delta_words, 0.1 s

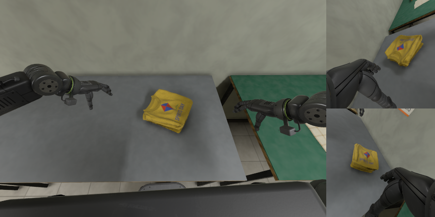R 317 423 247, 0 100 0, -54 0 84, 81, tips 12 -10 103, 18 86 105, 3 90 105, -11 90 102, -23 88 86. L -264 421 337, 0 100 0, -61 0 -79, 81, tips 13 10 103, 18 -88 104, 3 -90 105, -11 -90 102, -24 -88 86. Base. Head -3 55. Camera 685, 0 82 57, 100 0 0

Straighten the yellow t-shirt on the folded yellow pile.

done
